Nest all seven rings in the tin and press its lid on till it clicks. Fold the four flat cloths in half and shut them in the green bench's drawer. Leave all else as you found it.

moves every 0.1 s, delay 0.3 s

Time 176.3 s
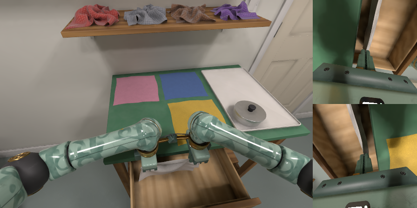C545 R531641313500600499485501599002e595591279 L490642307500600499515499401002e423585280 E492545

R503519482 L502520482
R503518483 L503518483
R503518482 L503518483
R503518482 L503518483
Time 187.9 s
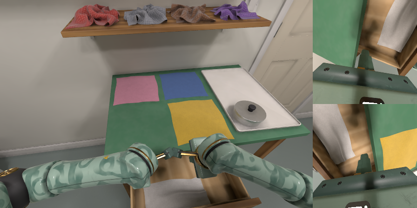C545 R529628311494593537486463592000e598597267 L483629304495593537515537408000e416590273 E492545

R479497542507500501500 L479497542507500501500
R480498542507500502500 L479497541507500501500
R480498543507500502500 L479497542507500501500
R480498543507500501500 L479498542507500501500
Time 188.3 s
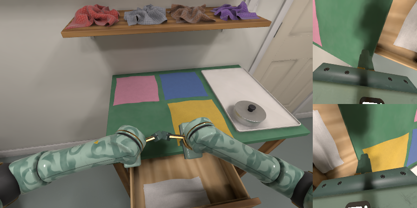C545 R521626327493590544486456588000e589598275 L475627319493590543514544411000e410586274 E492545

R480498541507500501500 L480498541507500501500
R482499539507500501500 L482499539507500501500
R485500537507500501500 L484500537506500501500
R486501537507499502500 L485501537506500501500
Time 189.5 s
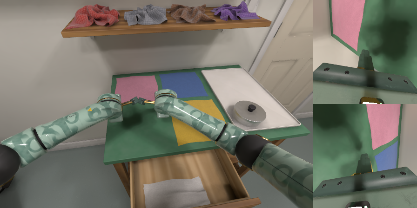C545 R498626378490574566488433573000e561588296 L451627370489575566512566426000e409576281 E492545

R496509534502500501500 L497513533501501500500
R498505522 L498507520
L500502506501500500500
hold
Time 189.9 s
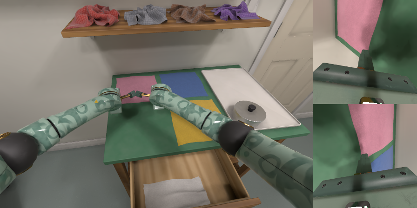C545 R494630393489572569489430571000e548580302 L447631386489572569512569429000e421573287 E492545

hold
hold
hold
R500503499 L500502499
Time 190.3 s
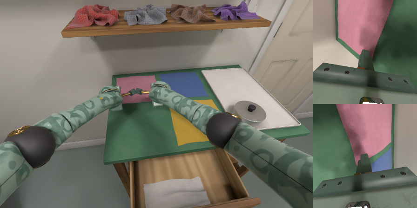C545 R493631399489571570489429570000e541575303 L446633392489571569511570430000e428572289 E492545

R500507499 L500506499
R500508500 L501508500
R500507500 L500507500
hold
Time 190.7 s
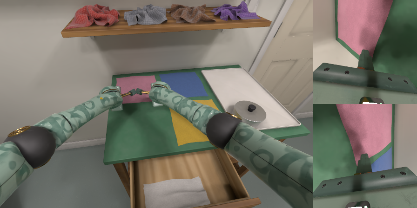C545 R493632399489571570489429570000e541575303 L446633392489571569511570430000e428572289 E492545

hold
hold
R501506495498500500500 L501505495498500500500
R502505489497500500500 L502504489497500500500
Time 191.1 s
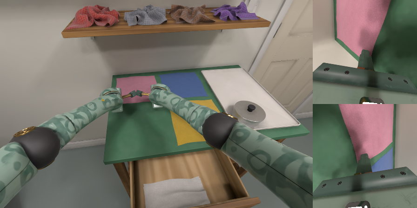C545 R493633400489570571489429569000e538575303 L446635392489571570511571430000e430572290 E492545

R503505481496500499500 L503504482496500499500
R504505475495500499500 L503504476496500499500
R505505474494500499500 L503504474495500499500
R505505476495500499500 L503504476495500499500
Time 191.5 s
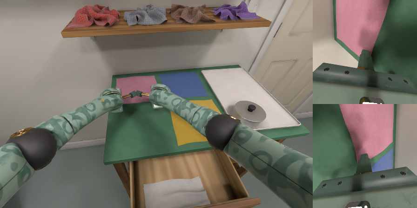C545 R493633398489571570489429570000e542577302 L447635390489571569511570430000e428573288 E492545

R504505484 L502504484
hold
hold
hold
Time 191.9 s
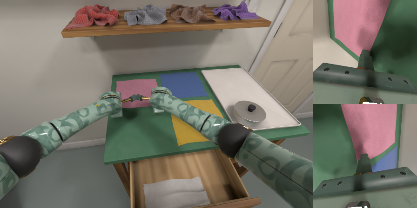C545 R495633389489574567488433573000e551584300 L448635381490574566511567427000e418576285 E492545

R503505488496500500500 L502504488496500500500
R504505478494500499500e513506496 L503504478494500499500
R505505471492500499500 L504504471493500499500e484502493
R505505468491500498500 L504504469492500499500
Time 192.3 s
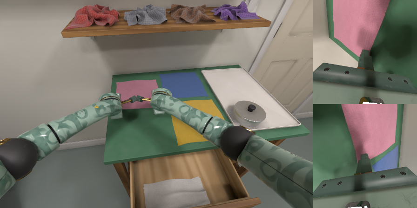C545 R495633387489574566488433573000e552584299 L448635380490575566512566426000e417576284 E492545

R505505468491500498500 L504504469492500499500
R505505468491500499500 L505505468491499499500
R506505468491500499500 L505505468491499499500
R506505467491500498500 L505505467491500498500
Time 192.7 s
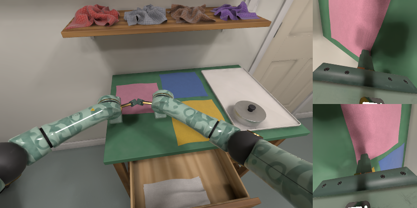C545 R497633377490579560487439578000e558588297 L450635370491580560512561421000e411577282 E492545

R505505468491500498500 L504505467491500498500
R505505468491500499500 L504505467491500499500
R505505467491500499500 L505505467491500499500
R505505467491500498500 L505505467491500499500
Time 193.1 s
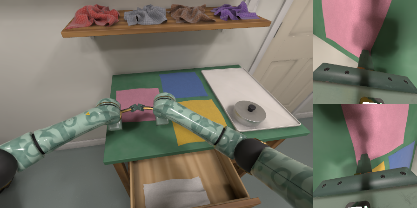C545 R499634365491585552486448584000e562591293 L452635358492585551513552416000e406579278 E492545

R505504468491500498500 L504505467491500499500
R505504468491500498500 L504505467491500499500
R505504468492500498500 L505505467491500499500e493499496
R505504468492500499500 L505505467491500499500
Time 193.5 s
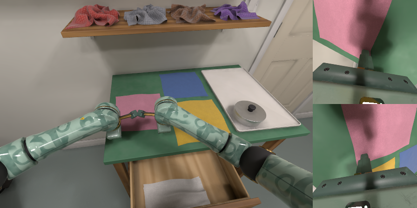C545 R501634352493590543486457589000e565595289 L454636345493590542514543411000e403580275 E492545

R505504470492500499500 L505504470492500499500
R505504474493500499500 L504504473493500499500
R504504480495500499500 L503504479495500499500
R503503485496500499500 L502504484496500499500
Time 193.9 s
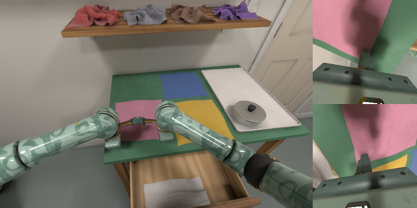C545 R503634340494594533485466593000e568598286 L456636333495594533515533407000e400579273 E492545

L501504490
R501503496
L500504496498500500500
hold
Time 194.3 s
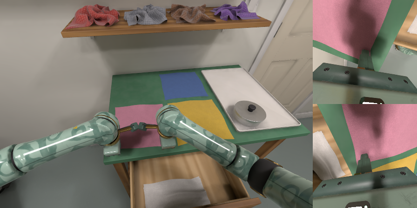C545 R504635332495596528485472595000e569600283 L457636325496596527515528405000e398580272 E492545

R501502498498500499500 L500503497498500500500
R500496498497500499500 L500497497497500500500
R500488501495500499528 L500489500495500500528
R497479512492500499500 L500481512492500499500
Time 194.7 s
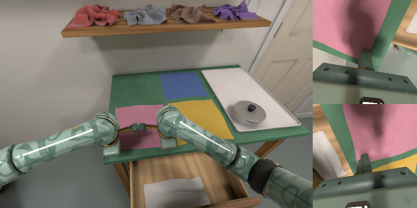C545 R504635331495596527485473595000e569600283 L457636324496596527515527405000e398580272 E492545

R493477522490500499529 L499477523489500498526
R491483527490500499500 L498483529490500498500
R491490528491500498516 L498490532491500499516
R491493529492500499500 L498493534492500499500
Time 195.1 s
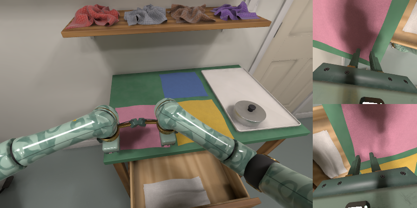C545 R504630333497598520484480597028e566597288 L457632326497598520516520403028e399576275 E492545

R491495529493500499500 L498495534493500499500
R493500526496500499500 L498500530495500499500
R496504521498500500500 L497504523
R498504512 L498504512500500500500
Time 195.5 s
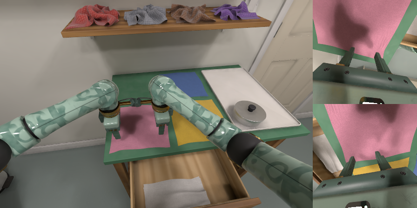C545 R500625345499600505484495599060e555587297 L456626340499600505516505401060e408570284 E492545

L499502503
hold
R501500500
R501502500 L500501500
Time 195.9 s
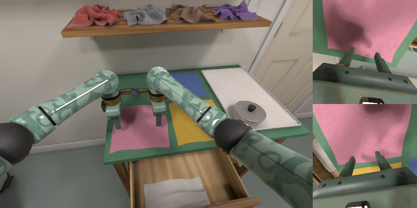C545 R497625354500600499484501599060e547580301 L455627349501600499516499401060e417568288 E492545

R500508500 L500507502
R500514500 L500514503
R500517500 L500517504
R500517499 L499517504
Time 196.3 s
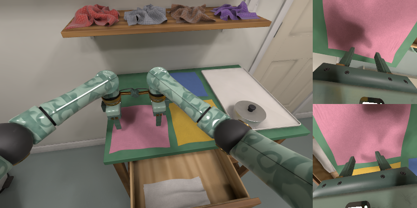C545 R497626354500600500484500599060e547580301 L455627350500600500516500401060e417568288 E492545

R500513499 L500513502
R500508500 L500508500
R500506500 L500506500
R500506499 L500505500
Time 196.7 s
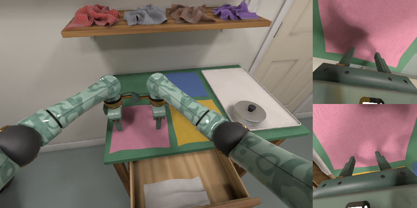C545 R497633354500600500484500599060e546582300 L455634351500600500516500401060e421570288 E492545

R500505499 L500505500
hold
hold
R500505499499500500490 L500505500500500500490
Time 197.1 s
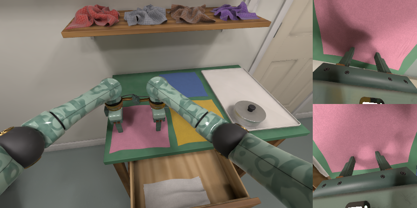C545 R497635355500600501484499599060e546582300 L455637352500600500516500401060e422571289 E492545

R500505499499501500490 L500505500500500500490
R500505499500500500497
hold
R500505499499500500494 L500505499500500500495
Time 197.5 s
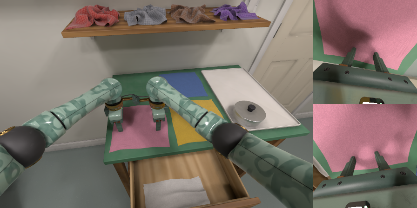C545 R497635355500600501484499599051e546582300 L455637352500600500516500401052e423571289 E492545

hold
hold
L500505500
R501505499499500500493 L500505500500500499492
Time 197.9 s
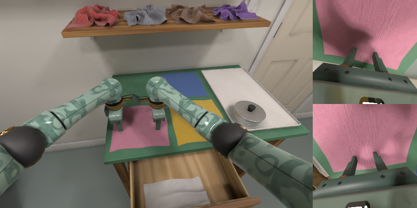C545 R497635355500600501484499599047e546582300 L455637352500600500516500401048e422571289 E492545

hold
R501505499500500500492 L500505500500500500493
hold
R501505500499501500494 L500505500500500500492
hold
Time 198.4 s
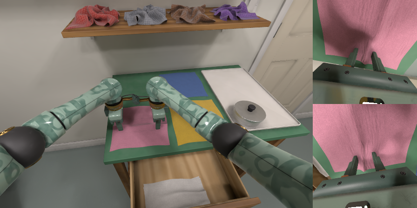C545 R497635355500600501484499599041e546582300 L455637352500600500516500401041e422571289 E492545

R500505500500500500492 L499505500500500500493
hold
R501505500499500500493 L499505500500500500492
hold
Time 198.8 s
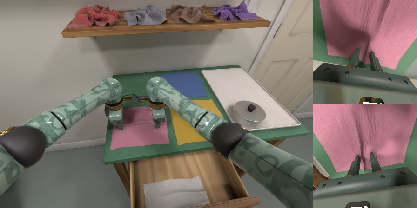C545 R497635355500600500484500599029e546582300 L455637352500600500516500401029e423571289 E492545

R501505500500500500493 L499505500500500500493
hold
R501505500499500500495 L499505500500500500496
hold
